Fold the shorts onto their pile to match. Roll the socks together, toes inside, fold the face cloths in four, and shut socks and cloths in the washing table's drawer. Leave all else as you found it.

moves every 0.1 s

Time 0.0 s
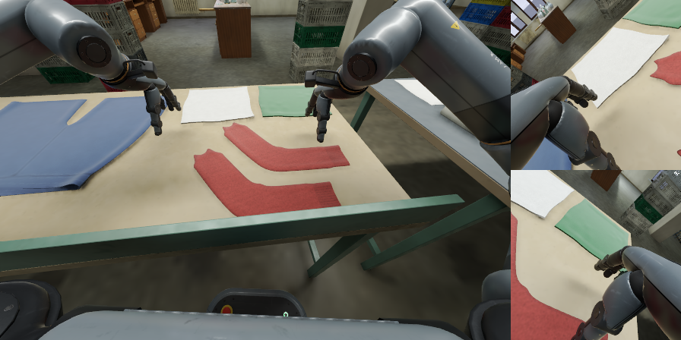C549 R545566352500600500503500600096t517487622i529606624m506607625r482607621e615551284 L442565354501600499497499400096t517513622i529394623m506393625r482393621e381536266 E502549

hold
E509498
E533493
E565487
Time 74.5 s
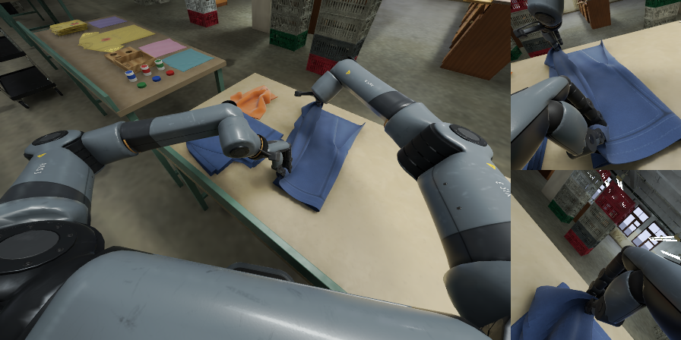C555 R573610421523592531532463587000t516532624i524548624m506549625r487548621e583559301 L527611327537589475444500417000t516466622i524452624m506453624r487452621e406569305 E510555

R490515513503501497500e468498509 L490512504494503492500i498521489
R492514512503501497500e466499507 L490512503494503493500
R493512510503500497500e466502507 L491511502495503495500
R497506507503500498500e478501503 L495507499497502497500
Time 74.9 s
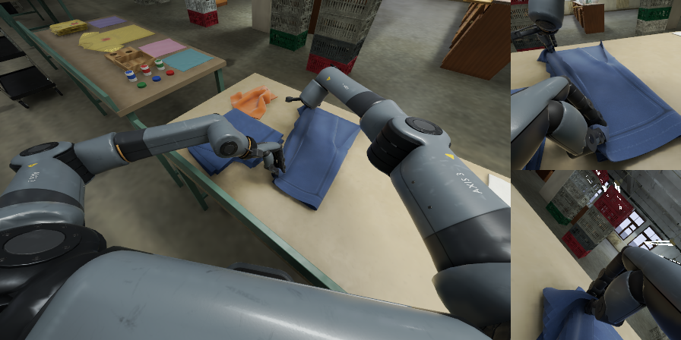C555 R568616425526591533531460586000t516532624i524547624m506549625r487548621e569558304 L523615330545583468441501419000t516466622i524451624m506453624r487452621e402571300 E510555

R502502503 L498503497498501499500t505471487
hold
hold
hold
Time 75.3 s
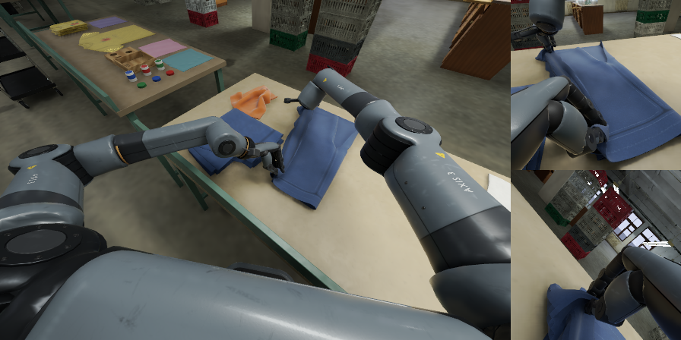C555 R568616426526590534531459586000t515532624i524547624m506549625r487548621e567558304 L523615330546582467441501420000t516464621i524451625m506452625r487452621e401572300 E510555

hold
R501497502501500499500 L500499495496501496500
R499494503501500498500 L501496495493501493500
R497491504 L500495495491502491500
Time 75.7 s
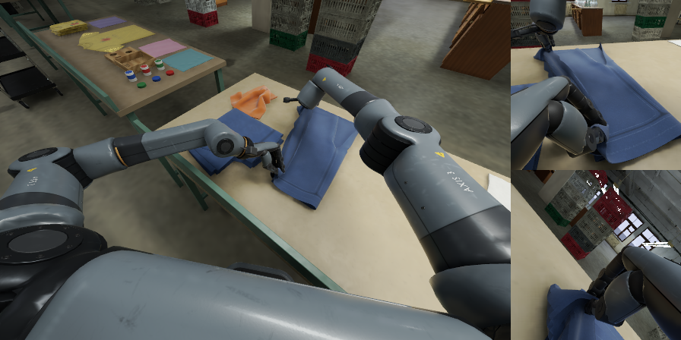C555 R567615426527590534530459586000t515532624i524547624m506549625r487548621e566558305 L523615330550579464441501420000t516464621i524450625m506452625r487452621e401573298 E510555

R496490504501500498500 L501494495490503490500
R496490504502500497500e488493502 L501494495490502489500
R496490504 L502494494490502488500
R496488504501500498500 L502494494490502488500
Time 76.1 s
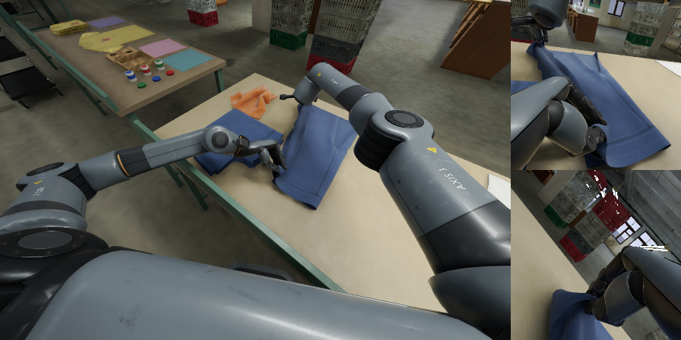C555 R564611427529589535529457586000t515532624i524547624m506549625r487548621e562555305 L524611330562563453439501421000t516464621i524450625m506451625r487452621e400581293 E510555

R496489504501501498500 L503493493489503488500e507532483
R495490504502501498500 L503494493490503488500e516545475
R496491503501500498500 L503494493490503489500e525553468
R501502500500500500500 L500501500500500500500
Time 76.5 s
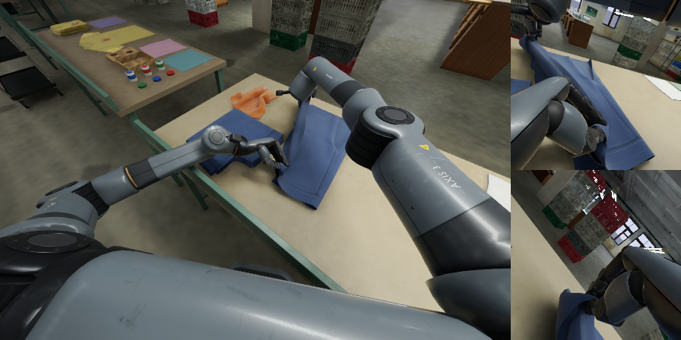C555 R561607428532588535528456585000t515532624i523547624m506549625r487548621e557554306 L525607330568551448438501421000t516463621i524450625m506451625r487452621e403590289 E510555

hold
hold
hold
hold
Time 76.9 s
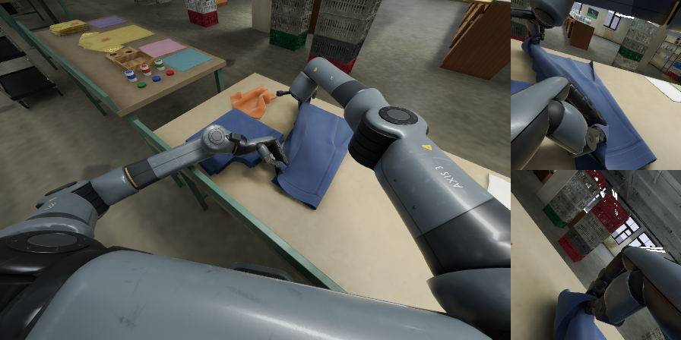C555 R561608428531589534529457586000t515532624i523547624m506549625r487548621e559554306 L525607331569551449439502421000t516463621i524451625m506451625r487452621e403590289 E510555

R501499502 L499501497
R498499503503498500500 L496500499499500501500
R493498504506496499500 L492500501500499502500
R490498505507495499500 L490499502500498502500
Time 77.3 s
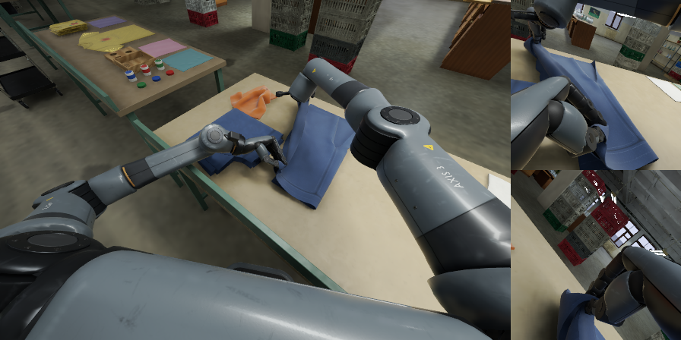C555 R560608428531588537527455585000t515532624i523547624m506549625r487548621e560554305 L524607331569552449440501420000t516463621i524451625m506451625r487452621e402588288 E510555

R490498506508494499500e497498501 L489499502500497502500
R491498506509494498500e495497501 L489499503500497502500
R491497506509495498500e494498500 L490499503499498501500
R492498506508495499500e492502501 L491499502499498501500
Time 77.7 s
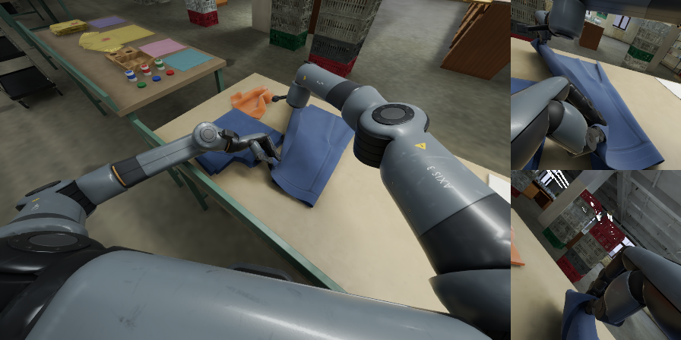C555 R554606431529581551518443581000t515532624i524547624m506549625r487548621e559553306 L518606335571553454445500417000t516463621i524451625m506451625r487452621e399586287 E510555

R494498506507495499500e492501500 L492500501500498502500
R497499504e494502499 L495500499
R501499502
L500501497
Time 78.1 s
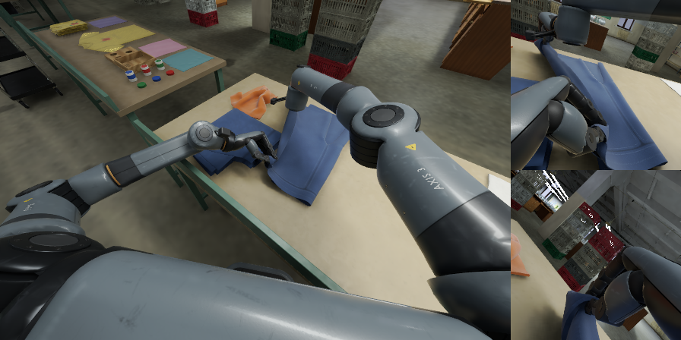C555 R551606433527578556513439578000t515532624i523547624m506549625r487548621e557553306 L516606336571555456447500415000t516463621i524451625m506451625r487452621e397584286 E510555

R504500501
hold
R502498501t505529489i499489495m500496497r499507502 L498499498t504482493i499513494m500504497r499493502
R499497502t502500500i502517503m500521502r498525504 L494498501t501508502i501485503m500479502r498473504
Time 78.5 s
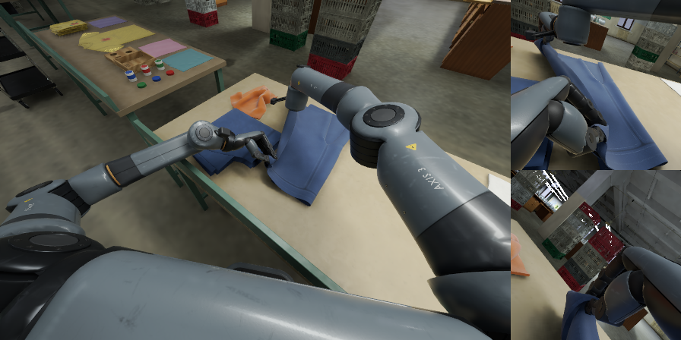C555 R551606433527578556513439578000t515532624i524548624m506549625r487549621e557553306 L516606336571555456447500415000t516463621i524450625m506451625r487451621e397584286 E510555

R498496501t501471501i504540503m500544501r496541502 L493497503t501530503i504462502m500457500r496456501
R498496500500500500500t502462500i504543501m500546499r496540499 L493495503500500502500t501541502i504460500m500456498r497464499
R497495498499500501500t501464498i503532498m500530497 L494493505501500503500t500534500i503469497m500469496
R497494497498500501500t500484498i502517497r499511497 L494493506502500504500i502483497m500488498r499489497
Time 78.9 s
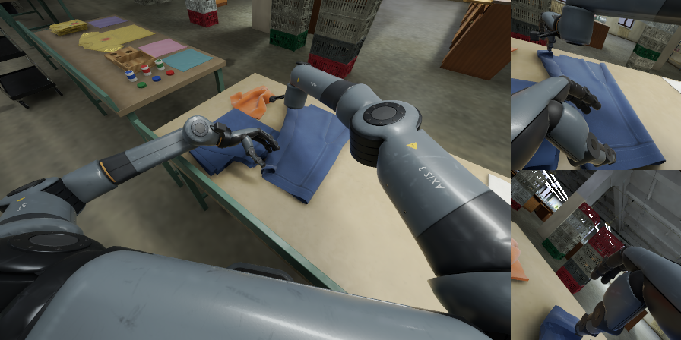C555 R549603433526578556514439578076t517500624i527590626m506595625r483593623e557552306 L513604338569557456447499415074t517498624i527410626m506405625r483409623e396582286 E510555

R497494497498500501500t500496499r500504498 L494493506503499504500i501492499
R496494497498500501500i500503499r500502499e503489501 L494493505503499504500t500502500i500497500m500501501
R497494496498500501500 L493493506502499504500
R497493497498500501500 L493492506502499504500
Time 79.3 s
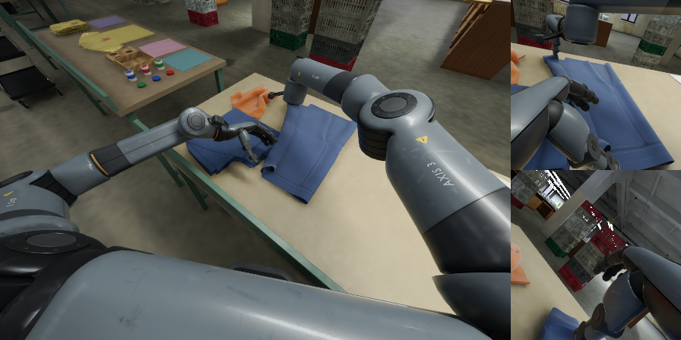C555 R548600431525580554514442580085t517496623i528597624m506598624r483597621e559547306 L510601341566562459448499415085t517504623i528402625m506402625r483403621e394577288 E510555

R497493497497500502500 L494491506503500505500
R497492496497500502500 L494492506503500505500
R497492496498500501500 L494491506503499505500
R496493496498500501500 L495491505503499505500
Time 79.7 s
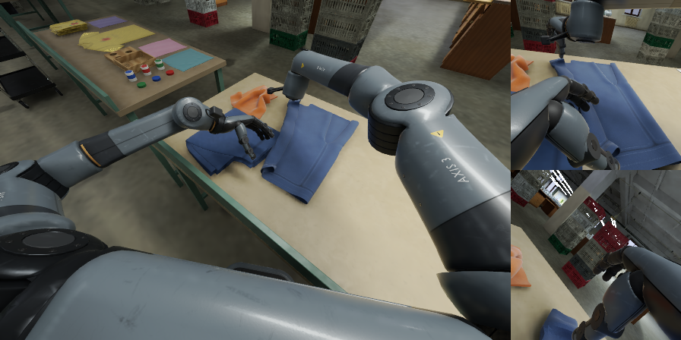C555 R547598430524583551516445582085t517496623i528597624m506598624r483597621e562544306 L507598343562568462449499414085t517504623i528403625m506403625r483403621e393571289 E510555

R496493496497500501500 L495491505503499504500
R497492496497500502500 L495491505502499504500
R496492496498499502500 L495491505503500505500
R497492496498499501500 L496491505503500505500
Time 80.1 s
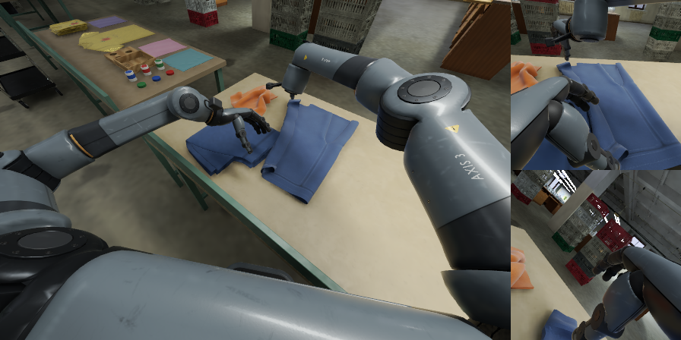C555 R545595428522585548517448584085t517496623i528597624m506598624r483597621e564541306 L505594346558574465450499413085t517504623i528403625m506403625r483403621e392566291 E510555

R497493496497500501500 L497490505503499505500
R496492496497500501500 L497490505503499504500
R496492496498500501500 L497491503502499504500
R497492496498500501500 L498491503502499504500
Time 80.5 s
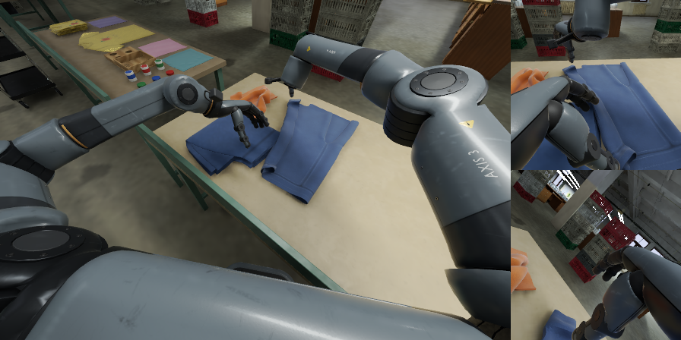C555 R543591426520587545517452586085t517496623i528597624m506598624r483597621e566539305 L503590348553579470451499413085t517504623i528403625m506403625r483403621e392562292 E510555

R497492496498500502500 L499491503503500504500
R497493496498500502500 L499491502502500504500
R497494496498500501500 L499491502502499504500
R497493496498500501500 L500491502502499504500
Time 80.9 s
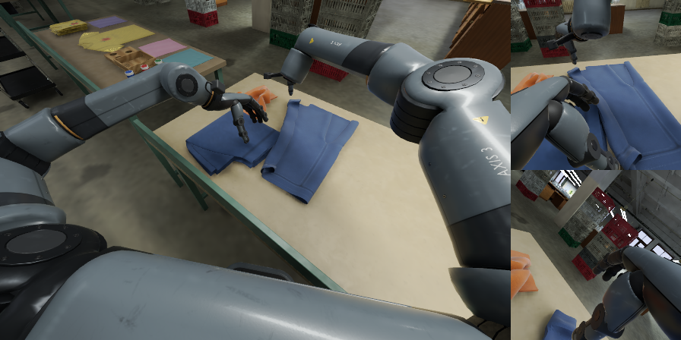C555 R541588424518589542518455587085t517496623i528597624m506598624r483597621e567536305 L502586349548584473452499412085t517504623i528403625m506403625r483403621e393558294 E510555

R497493496498500501500 L501491501502500504500
R497493496498500501500 L501492501502500503500
L500494500502500502500
R500498499
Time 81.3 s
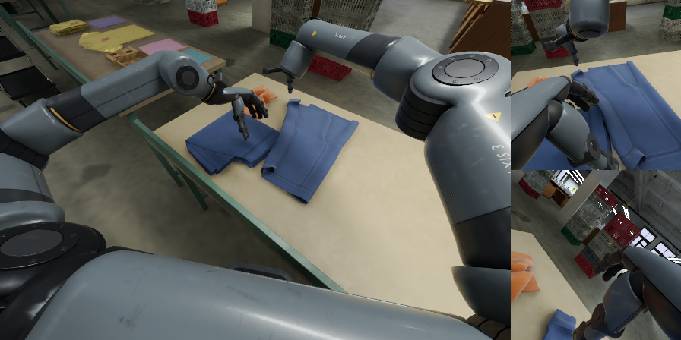C555 R540585423517590540519457588085t517496623i528597624m506598624r483597621e568535304 L502583350544586475452499412085t517504623i528403625m506403625r483403621e393556295 E510555

L500500500
hold
R500500500
hold
hold
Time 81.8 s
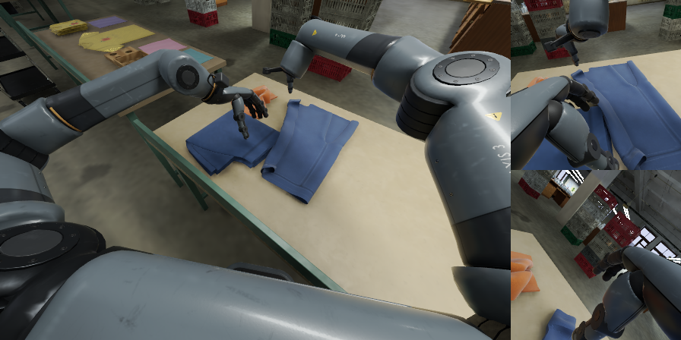C555 R540585423517590540519457588085t517496623i528597624m506598624r483597621e568535304 L502583350544587476452499412085t517504623i528403625m506403625r483403621e394556296 E510555

L499499499
hold
L500500499
hold
hold
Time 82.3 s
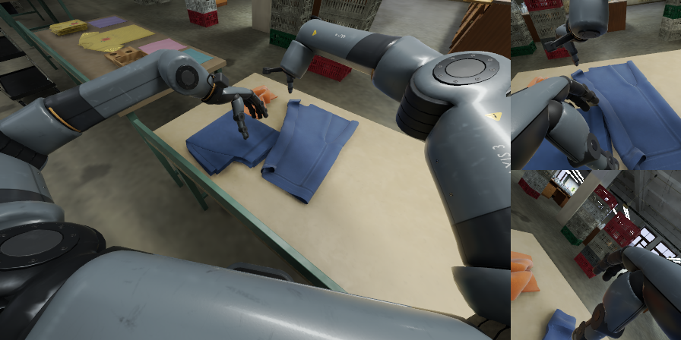C555 R540585423517590540519457588085t517496623i528597624m506598624r483597621e568535304 L502583350544587476452499412085t517504623i528403625m506403625r483403621e393556295 E510555

R503503500500501502500t500505500i499494500m500495500r500496500 L503503497502500504500t500496500i500503500m500503500r500505500
R505507500501502505500t500511500i499489500m500490500r501490500 L507506494505501507500t500490500i499508500m500509500r501510500
R507509501502502507500t500513500i499486500m500487500r501488500 L510508493506502509500t500488500i499511500m500511500r501513500
R507510501502502507500t500513500i499489500m500488500r501488500 L510509492506503510500t500488500i499510500m500512500r501512500
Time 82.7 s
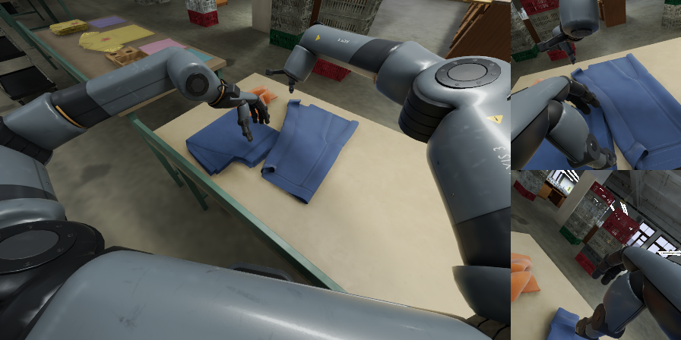C555 R542588423511590541524457587062t517507623i527585624m506587624r484587621e570536304 L505586347533592481450500413065t517494624i527412625m506412625r484414621e395555298 E510555

R506511500502503508500t500505500m500495500r500495500 L510510491507503510500t500495500i499510500m500506500r500505500
R507511500502503508500t500505500m500495500r500495500 L510510491508503510500t500496500i500503500m500505500r500504500
R508510501502503508500t500506500i500496500m500498500 L511510491508503511500t500496500i500504500m500504500
R508511501502503508500t500501500i500499500r500498500 L511511491508503512500i500501500m500502500
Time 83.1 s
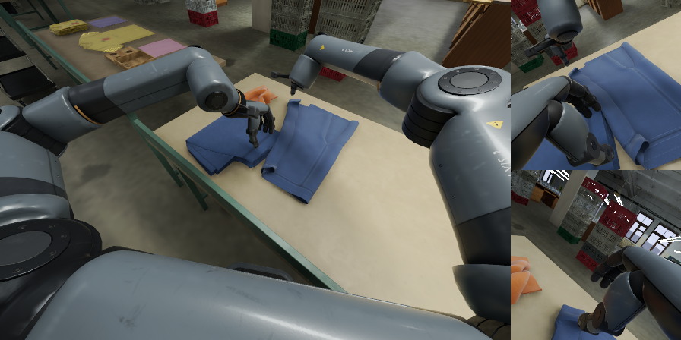C555 R545593424502590544534458584049t517514623i526579624m506581624r484581621e573538304 L509591344517598491446502416052t517488624i527419625m506419625r484419621e400553303 E510555

R508512500502503508500t500504500i500497500m500498500 L512512490508503512500t500487499i499507499m500504499
R508512500502503509500t500499500i500501500m500499500 L512512490508503511500t500499500i500501500m500501500
R508512500502504509500 L511512490508502511500
R508512501502504508500 L511512490508503512500m500499500
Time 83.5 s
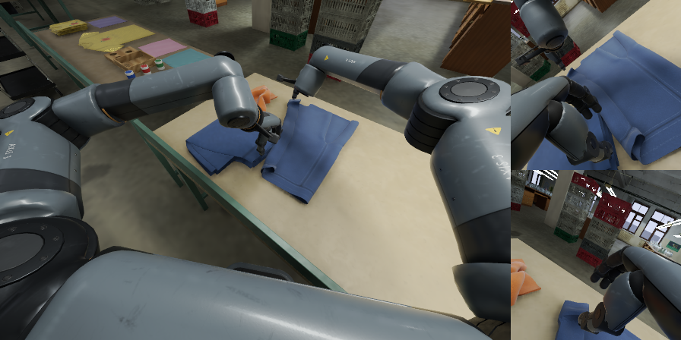C555 R548598424493588547543461581049t517514624i527579624m506580624r484581621e576541304 L513597340500600503443502418048t517485624i527421625m506420625r484419621e408553310 E510555

R507512501502503508500 L512512490508503512500
R508512500502503509500 L512511490508503511500
R507511500502503508500 L511511490508503511500
R507511500502503508500 L510511490507502511500
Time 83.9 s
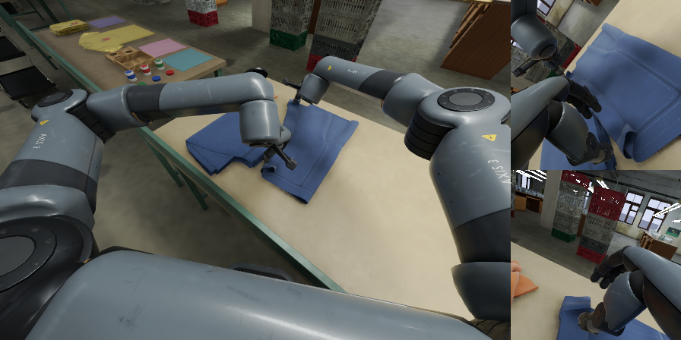C555 R551603424485586549551464578049t517514623i527580624m506580624r484581621e578545303 L517602337485598514439502421049t517486624i527420625m506420624r484419621e419553316 E510555

R506510501502503508500 L510511491507502510500
R507510500502503507500 L510511492507503510500
R506510500502503506500 L509510492506503509500
R506508500501502506500 L507509493505502508500
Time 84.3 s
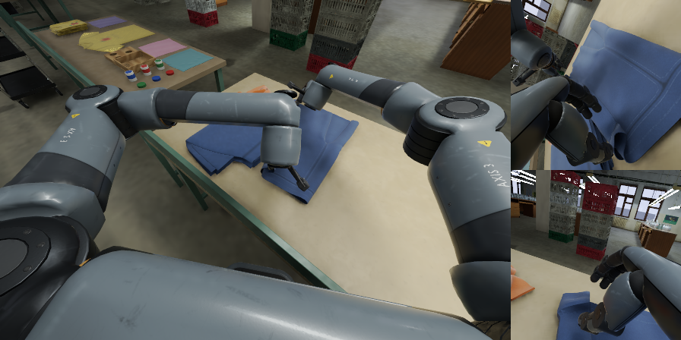C555 R553607425478582553558467575049t517514623i527580624m506580624r484581621e580548303 L520606333471593524436500423049t517486624i527420625m506420624r484419621e430553321 E510555

R503505500 L504505495503501505500
hold
hold
hold
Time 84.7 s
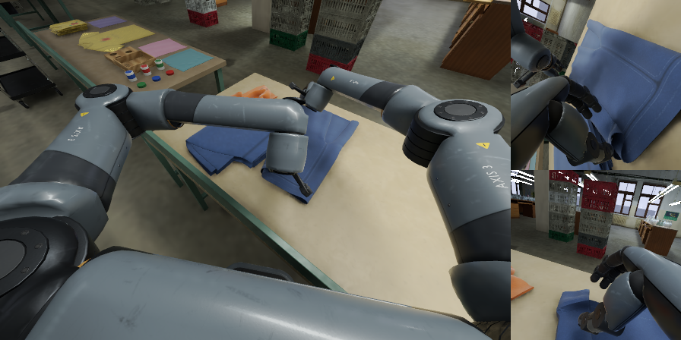C555 R554609425476581553559469574049t517514623i527580624m506580624r484581621e580549302 L521608332467591527435499424049t517486624i527420625m506420624r484419621e434553322 E510555

L500500500
R501500501 L500501500
R501504504 L499505501
R501508507 L498509501
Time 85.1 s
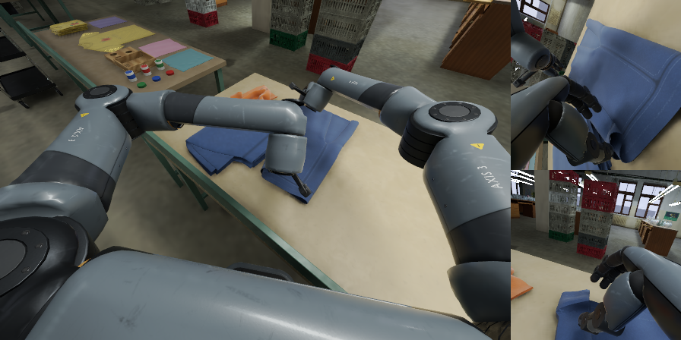C555 R554609426476581553559469574049t517514623i527580624m506580624r484581621e579550303 L521608333467591527435499424049t517486624i527420625m506420624r484419621e433554322 E510555

R501510510 L497512502
R501511511 L496513503
R499511510 L495514503
R497508510502500500500 L495514503
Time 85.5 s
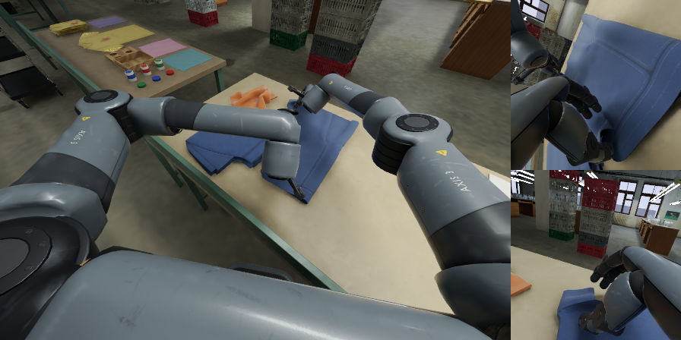C555 R555614430476582552559469575049t517514623i527580624m506580624r484581621e571557304 L519614334467591527435499424049t517486624i527420625m506420624r484419621e432556321 E510555

R494497512504500500500 L496511503
R496499509e472511499 L496510503
R501513500499501500500e478511499 L497507502
R503518496497501500500e488507499 L499503501
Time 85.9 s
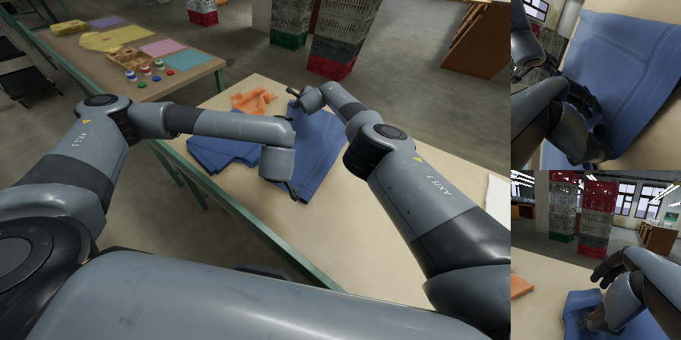C555 R554618432476581553559469574049t517514623i527580624m506580624r484581621e560562304 L518619335468591527435499424049t517486624i527420625m506420624r484419621e430558320 E510555

L500501500
Rt499499500
hold
Rt499503500i500497500m500497500r500497500 Lt500496500i500504500m500503500r500503500
Rt499505500i500495500m500495500r500495500 Lt500495500i500505500m500505500r500505500
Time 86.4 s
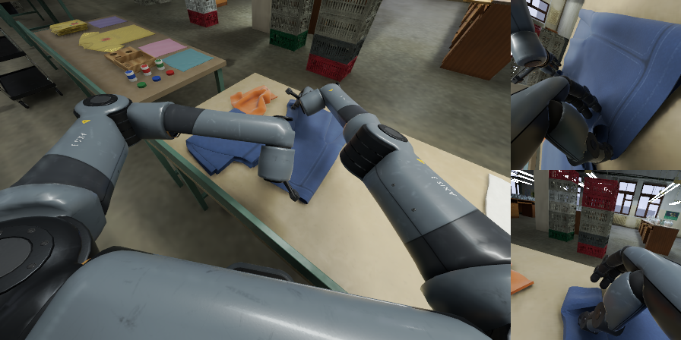C555 R554618432476581553559469574048t518515623i526579624m506580624r484580621e559562304 L518619335468591527435499424048t517486624i526421625m506420624r484420621e430558320 E510555

Lt500495500i499506500m500505500
Rt499504500i500496500m500495500r500495500 Lt500496500i499506500m500505500r500505500
Rt499503500i500496500m500496500r500495500 Lt500496500i499507500m500505500r500505500
Rt500503500i500496500m500496500r500495500 Lt500496500i499507499m500505500r500505500
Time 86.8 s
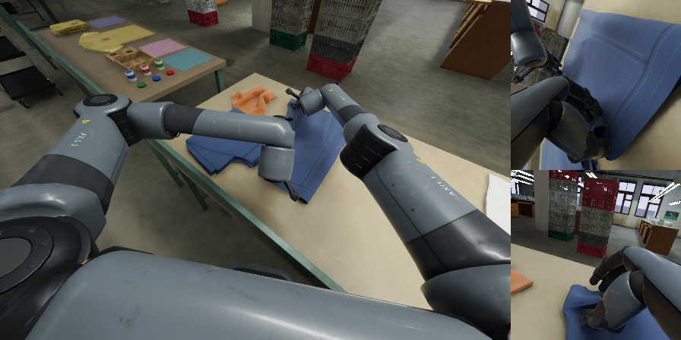C555 R554618432476581553559469574038t517519624i526573624m506573624r485574621e559562304 L518619335468591527435499424035t517480624i526429625m506427624r485426621e430558320 E510555

Rt500504500i500496500m500496500r500495500 Lt500496500i499507499m500505500r500505500
Rt500504500i500496500m500496500r500495500 Lt500496500i499506500m500505500r500504500
Rt500504500i500496500m500496500r500495500 Lt500496500m500505500r500504500
Rt500504500i500496500m500496500r500495500 Lt500495500i500505500m500505500r500504500
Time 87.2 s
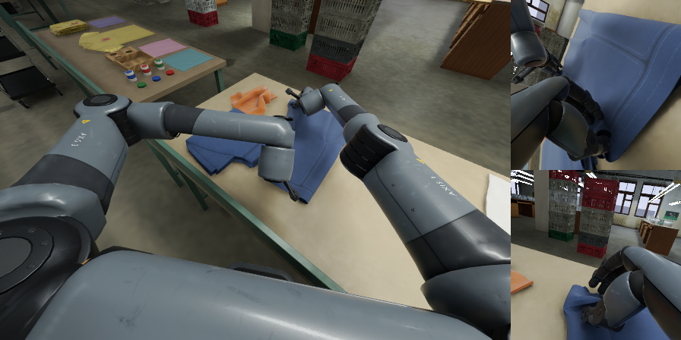C555 R554618432476581553559469574030t517522624i526569624m506569624r486568621e559562304 L518619335468591527435499424025t517476624i525436625m506433624r485431621e430558320 E510555

Rt500505500i500496500m500495500r500495500 Lt500495500i499506500m500505500r500504500
Rt500505500i500496500m500495500r500495500 Lt500495500i499506500m500505500r500504500
Rt500505500i500496500m500495500r500495500 Lt500495500i499506500m500505500r500504500
Rt500505500i500496500m500495500r500495500 Lt500495500i499507500m500505500r500504500
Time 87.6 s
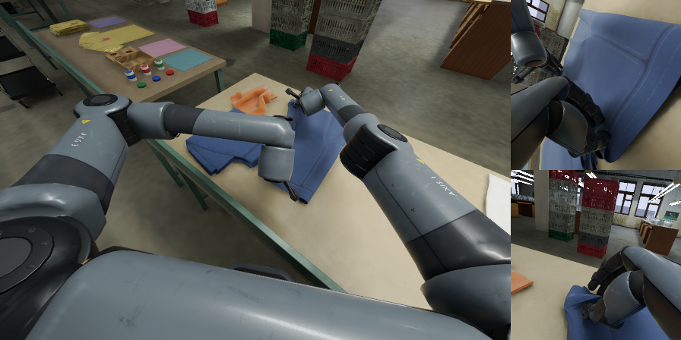C555 R554618432476581553559469574019t517528624i525564624m506563624r486561621e559562304 L518619335468591527435499424012t517470624i524443625m506439625r486437621e430558320 E510555

Rt500505500i500496500m500495500r500495500 Lt500495500i499507500m500505500r500504500
Rt500506500i500496500m500495500r500495500 Lt500495500i499507499m500505500r500504500
Rt500506500i500496500m500495500r500495500 Lt500495500i499506498m500505500r500505500
Rt500507499i500496500m500495500r500495500 Lt500494500m500505500r500505500
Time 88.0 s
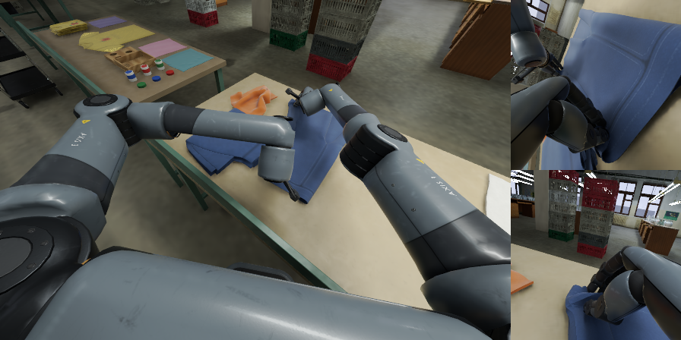C555 R554618432476581553559469574009t517532624i525559625m506557625r487555621e559562304 L518619335468591527435499424001t517465624i524449625m506445625r486442621e430558320 E510555

Rt500507499i500495500m500495500r500495500 Lt500493500m500505500r500505500
Rt500507499i500495500m500495500r500495500 Lt500492499m500506500r500505500
Ri500495500m500494500r500495500 Lt500495498i500502499m500501499r501506500
Rt500502499i499494499m500494499 Lt502480493i499511496m500506497r501506500
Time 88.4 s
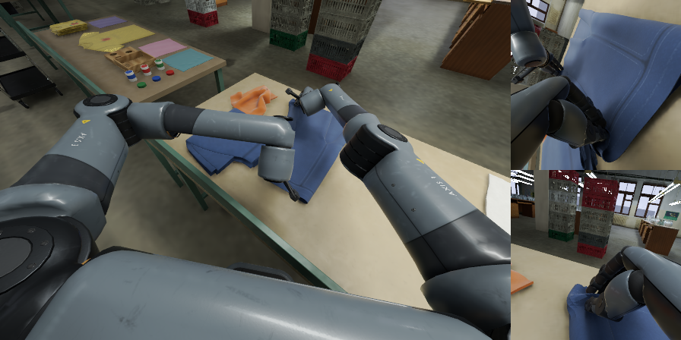C555 R554618432476581553559469574002t517535624i524555625m506553626r487550621e559562304 L518619335468591527435499424000t516464625i524448625m506449626r487448621e430558320 E510555

Ri499493499m500494499 Lt504467485i498519492m500510494
Rt500506498i500496499m500497498 Lt506460480i498523489m500513493
Rt502521494i499491496m500494497
Rt504534486i499485492m500491494
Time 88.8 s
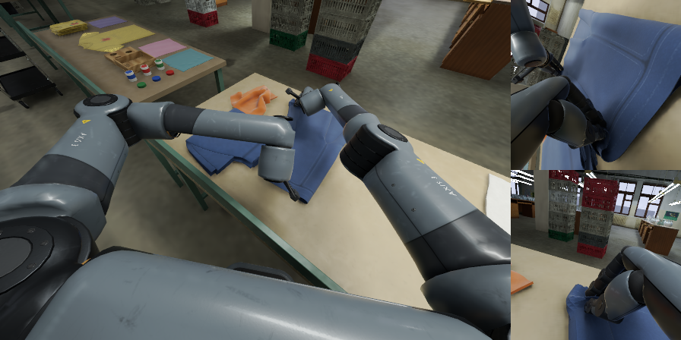C555 R554618432476581553559469574001t516533624i524550625m506551626r487548621e559562304 L518619335468591527435499424000t515461624i524451625m506448625r487452621e430558320 E510555

Rt506542480i499481490m500487493
hold
hold
hold
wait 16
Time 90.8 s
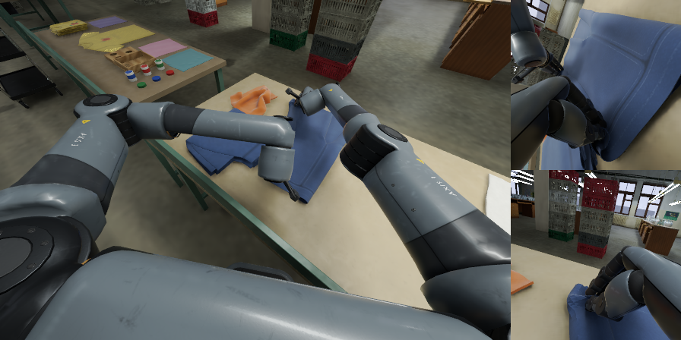C555 R554618432476581553559469574000t516536624i524552625m506552626r487548621e559562304 L518619335468591527435499424000t515461624i524451624m506448625r487452621e430558320 E510555

R502492501501500500500 L501496499
R504489498500500500500e528496500 L502493499499500499500
R506491493e531490500 L503492498
R507489491498501499500e531488497 L503490497498500498500
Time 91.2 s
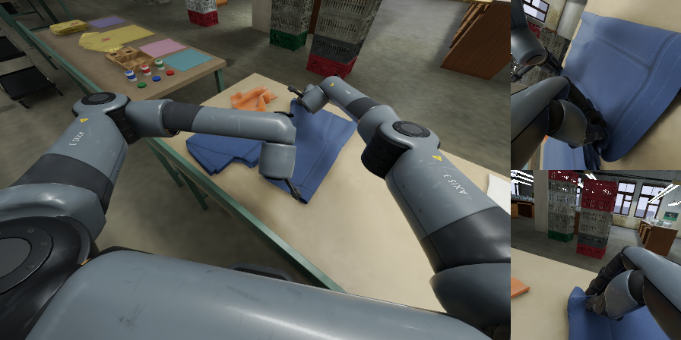C555 R556614431477581553560469574000t516536624i524552625m506552626r487548621e568560304 L519616334469591526435499424000t515461624i524451624m506448625r487452621e430557320 E510555

R508484491 L504488496498500498500
R509481491 L505488496498500498500
R511481489499500499500 L506488495498500498500
R513482488498501499500 L506488495498500497500
